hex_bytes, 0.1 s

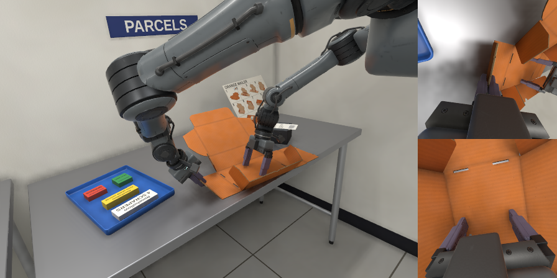R 140 471 853, -30 94 -17, -50 0 87, 94. L -69 446 739, 45 82 35, 72 -57 41, 6. Base. Camera 490, -3 36 93, 100 9 0

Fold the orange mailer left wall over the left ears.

800800800800800800000800800800800800800FFF800800800
